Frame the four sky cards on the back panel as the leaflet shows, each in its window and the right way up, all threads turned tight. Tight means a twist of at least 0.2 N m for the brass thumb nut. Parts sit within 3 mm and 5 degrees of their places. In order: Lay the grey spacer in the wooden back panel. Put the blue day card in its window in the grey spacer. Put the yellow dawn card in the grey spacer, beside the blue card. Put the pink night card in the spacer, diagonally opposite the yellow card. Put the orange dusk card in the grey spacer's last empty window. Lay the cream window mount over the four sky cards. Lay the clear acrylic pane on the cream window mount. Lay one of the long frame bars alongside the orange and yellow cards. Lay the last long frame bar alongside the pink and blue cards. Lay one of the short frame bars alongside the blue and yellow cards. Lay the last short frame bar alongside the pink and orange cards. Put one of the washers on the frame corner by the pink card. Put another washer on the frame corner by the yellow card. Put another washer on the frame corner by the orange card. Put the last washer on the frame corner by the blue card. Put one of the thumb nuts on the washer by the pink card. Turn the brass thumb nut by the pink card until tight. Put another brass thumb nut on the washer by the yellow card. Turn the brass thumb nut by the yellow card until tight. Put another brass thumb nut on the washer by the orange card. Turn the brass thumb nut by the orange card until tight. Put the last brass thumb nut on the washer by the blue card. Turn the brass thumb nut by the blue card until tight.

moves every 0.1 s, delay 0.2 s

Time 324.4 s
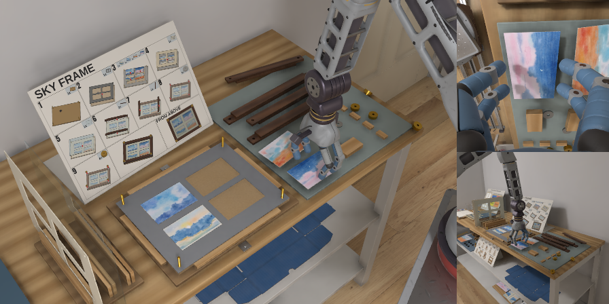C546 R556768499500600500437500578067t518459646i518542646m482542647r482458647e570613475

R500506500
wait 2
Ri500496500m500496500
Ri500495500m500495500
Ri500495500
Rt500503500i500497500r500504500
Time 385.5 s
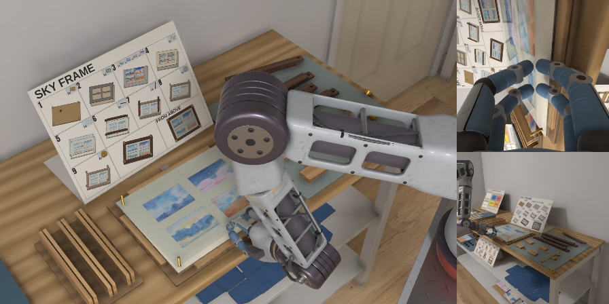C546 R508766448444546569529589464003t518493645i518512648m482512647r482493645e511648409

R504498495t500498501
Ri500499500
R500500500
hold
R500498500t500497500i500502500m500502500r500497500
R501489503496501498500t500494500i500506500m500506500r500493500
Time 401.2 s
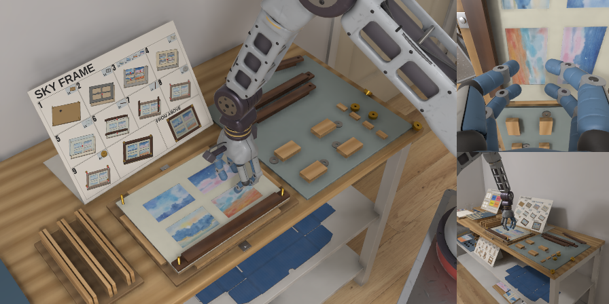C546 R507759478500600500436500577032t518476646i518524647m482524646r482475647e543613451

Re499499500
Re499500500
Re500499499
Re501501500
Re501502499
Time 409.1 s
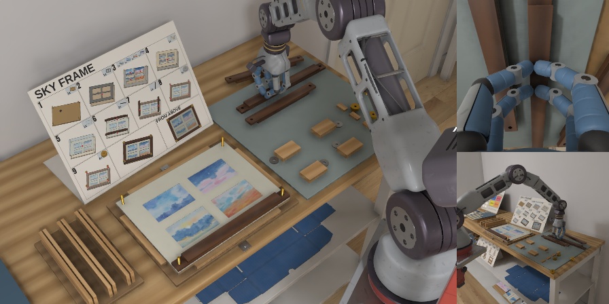C546 R532772572499600501437498578000t518495642i518507641m482507641r482494642e561658497

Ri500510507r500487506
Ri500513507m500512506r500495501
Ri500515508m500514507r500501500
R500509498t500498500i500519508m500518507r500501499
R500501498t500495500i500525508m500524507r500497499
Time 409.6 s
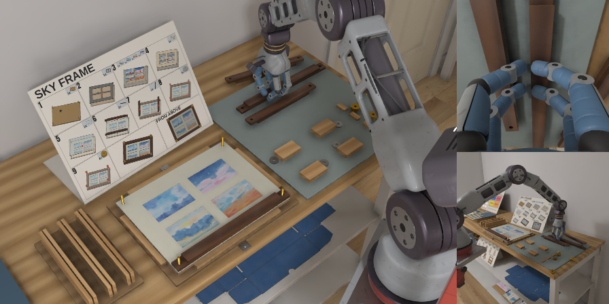C546 R532772572499600501437499577005t518485646i518506642m482505642r482483647e561658497

R498492499t500492500i500531507m500531506r500492499
R493483497t500493500i500531504m500529504
R487476494500501500500i500515500m500509500r500495500
R480473491i500495498m500493498
R476476489i500487498m500488498
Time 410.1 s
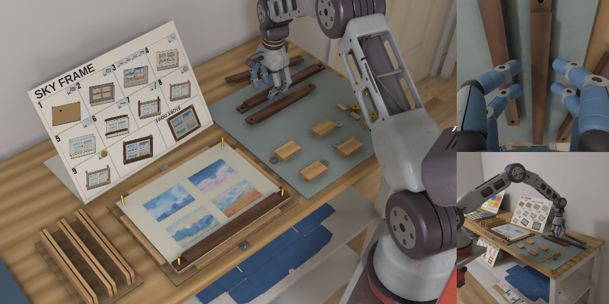C546 R531766571500600500437500577044t518477646i518537649m482536649r482477646e561656496

R479481489i500488498
R486487493500501500500
R492494497
hold
R500500500
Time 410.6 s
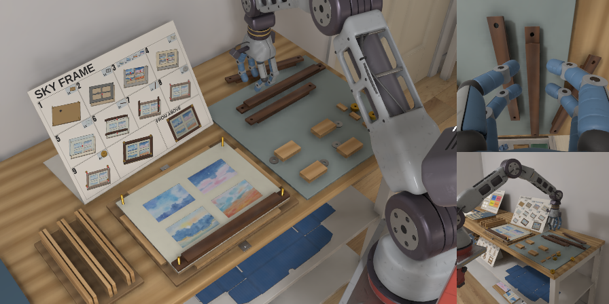C546 R521756566500600500438500579033t518476646i518525647m482525647r482476646e557650490

hold
R502500501
R508503506
R516506513
R526510521
R532513526
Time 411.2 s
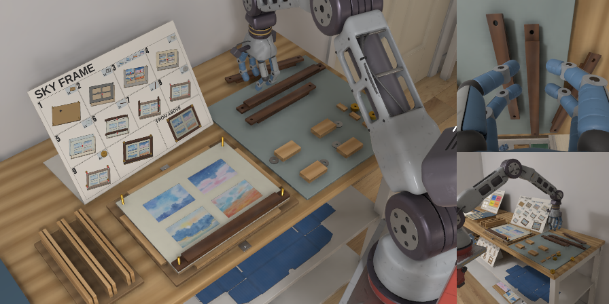C546 R523757568500600500438500579033t518476646i518525647m482525647r482476646e557650491

R534515527
R532514524
R523514517
R513515510
R506517505500499499500
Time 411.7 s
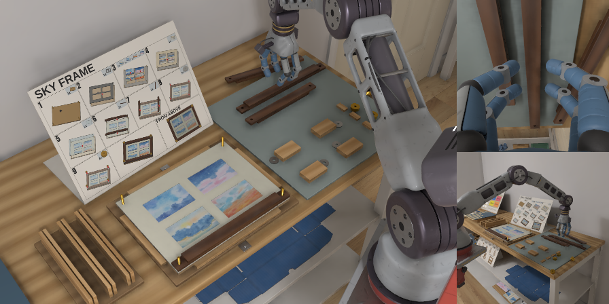C546 R539764581499600500438500579033t518476646i518525647m482525647r482476646e565659499

R503519502
R500519501500500500500
R500516500
R500509500
hold
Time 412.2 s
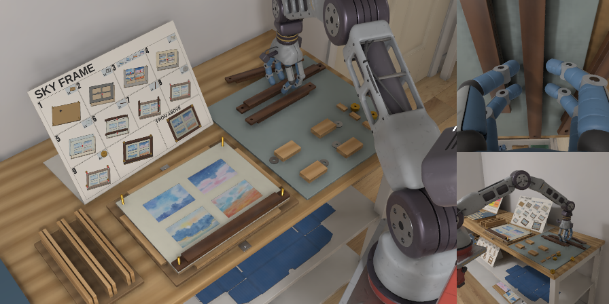C546 R542773583500600500438500578033t518476646i518525647m482525647r482476646e566665503

hold
Rt500501500i500498500m500498500r500501500
Rt500505500i500495500m500495500r500504500
Rm500495500
Rt500505500i500495500m500495500r500504500
Rt500505500i500495500m500495500r500504500
Rt500499500i500499500m500499500r500504500
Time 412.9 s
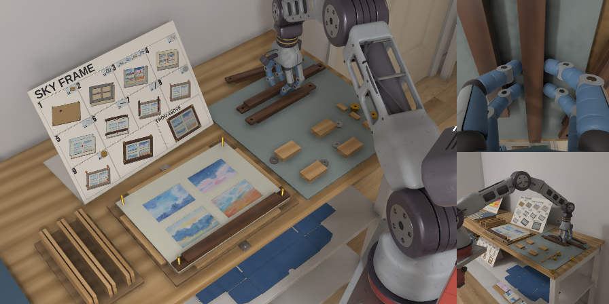C546 R542774583500600500438500578025t518480646i518521647m482521647r482479646e566666503

Rt500506498i500492497m500491497r500507498
Rt500518493i500475489m500475489r500523490
Rt500528486i500462479m500462479r500536480
Rt500528485i500461477m500461477r500538478
Rt500527486i500463479m500463479r500536480
Rt500525487i500463480m500464480r500535481
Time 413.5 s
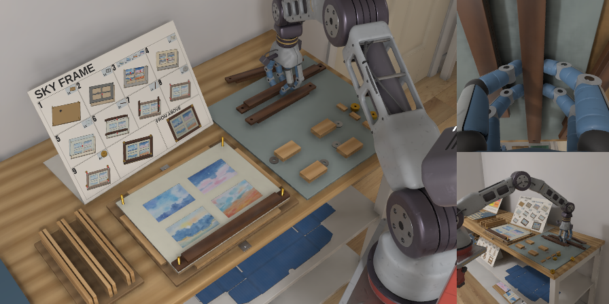C546 R542774583500600500438500578019t519483646i518518646m482518646r482483646e566666503

Ri500464480r500534481
Rm500464481
Ri500464481
R499498500m500465481
R499487500
R496476496
R483477482
R469486467
R460492458
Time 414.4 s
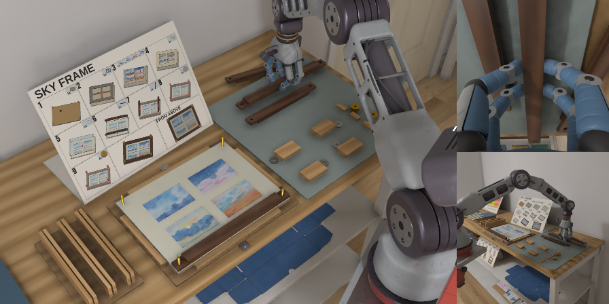C546 R541769582500600500438500578019t519483646i518519646m482518646r482483646e566663502

R458494455
R456496454
R457496454
R457497454
R457496454
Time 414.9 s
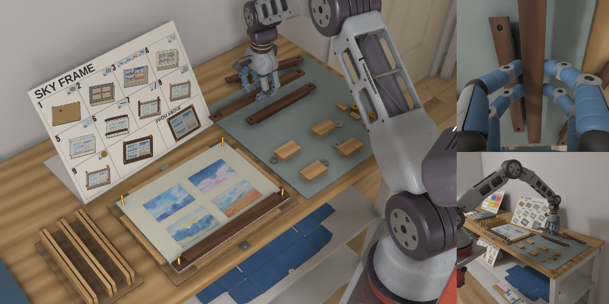C546 R523765563500600500438500578019t519483646i518519646m482518646r482483646e555650490

R456496454500499500500
R456496455
R456496455
R457497454
R457496454
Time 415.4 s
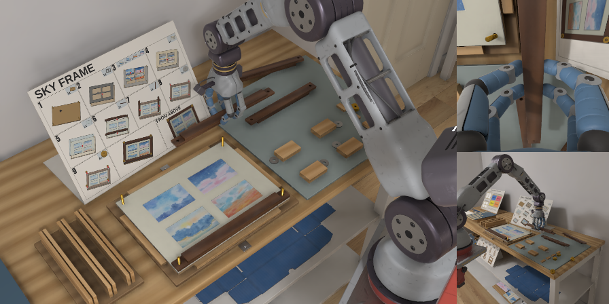C546 R497763536500600501437500578019t519483646i518519646m482518646r482483646e543643476

R457496455
R458496456
R460497458
R469497467
R479499478
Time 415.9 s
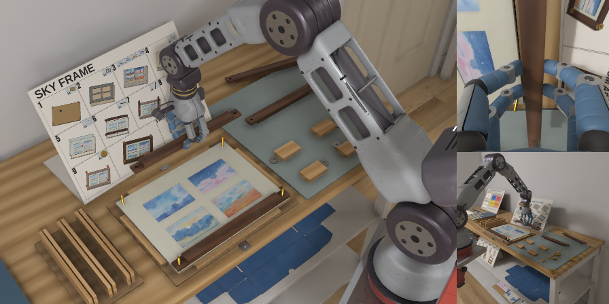C546 R474761512501600501437500578019t519483646i518519646m482518646r482483646e532641463

R490499489
hold
hold
R500500501
hold
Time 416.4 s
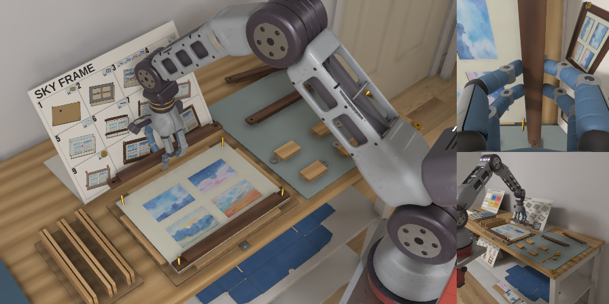C546 R464760501501600500437500578019t519483646i518519646m482518646r482483646e527641457

hold
R505502493499499500500
R510504487
R511504485500499500500
R509505488
R505505493500499500500
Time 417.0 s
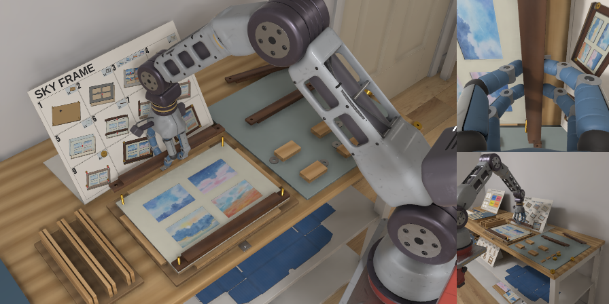C546 R466761499500600499436501577019t519483646i518519646m482518646r482483646e527640456

R501506498
R500504500
hold
hold
R500501500
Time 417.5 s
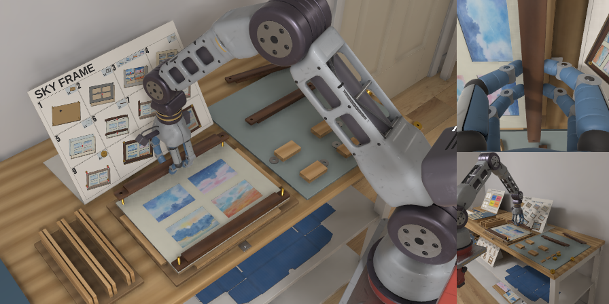C546 R469764495500600500436500576019t519483646i518519646m482518646r482483646e528639455

R500503500
R500505500
R500506500
R500506500
R500505500
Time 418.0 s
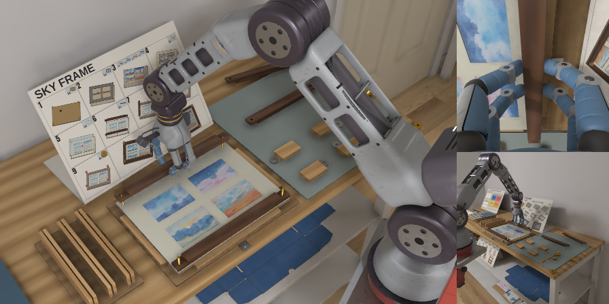C546 R469765495500600500436500576019t519483646i518519646m482518646r482483646e527639456

R500505500
R500505500
R500505501
R500505501
R500505500
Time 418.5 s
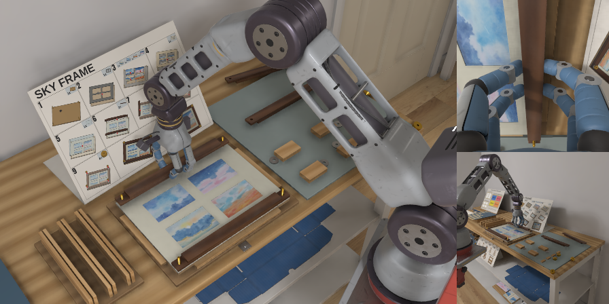C546 R469768495500600500436500576019t519483646i518519646m482518646r482483646e526641456

R500505500
R499504500
hold
R500500500
hold
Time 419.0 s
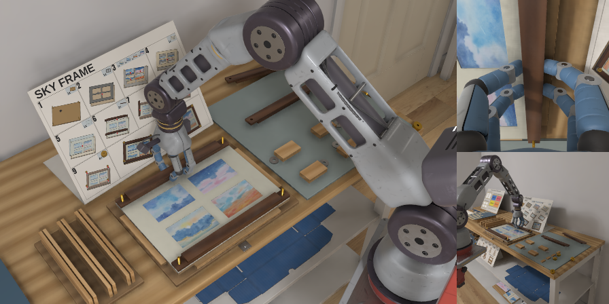C546 R469770496500600500436500576019t519483646i518519646m482518646r482483646e525642457

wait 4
Rt500517493i500475489m500475489r500524489
Rt500504498i500493498m500494498r500506498
Rt500499500i500500501m500500501r500500501
Ri500501500m500501500r500499500
hold
Rt500500499i500500499m500500499r500500499
Rt500497500i500503500m500503500r500497500
Rt500496500i500503500m500503500r500497500
Rt500497500r500497500
Rt500499500i500501500r500497500
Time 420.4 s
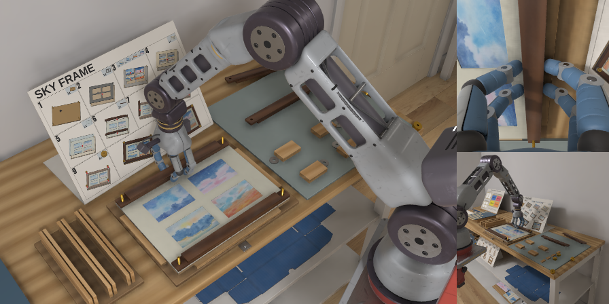C546 R469770496500600500436500576026t519480646i518522646m482521646r482480646e525642457

R500497500
R500488500
R502479502
R509476508t500499500
R515479512
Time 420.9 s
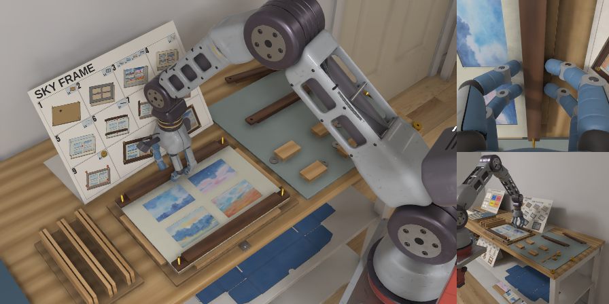C546 R469768496500600500435500576030t519477646i518524647m482524647r482476646e526641457

R516486513m500501500r500500501
R513494510t500499501
R507498506
hold
hold
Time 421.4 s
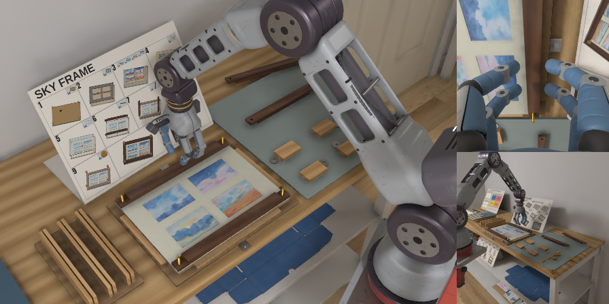C546 R475759501500600500435500576031t519476646i518524647m482524647r482476647e533636457

hold
B498495495
B493483485
B488467472
B485455463
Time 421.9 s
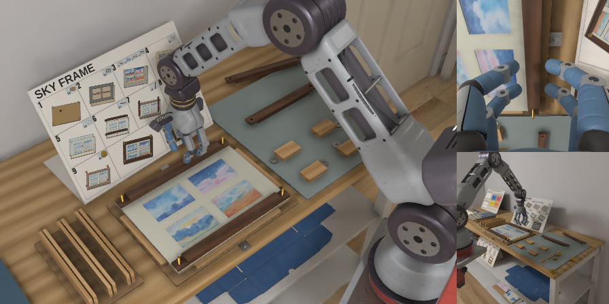C546 R478759504500600500436500577032t519476647i518524647m482524647r482476647e534636458

B484449458
B485450459
B489457464
B494470475
B497486488
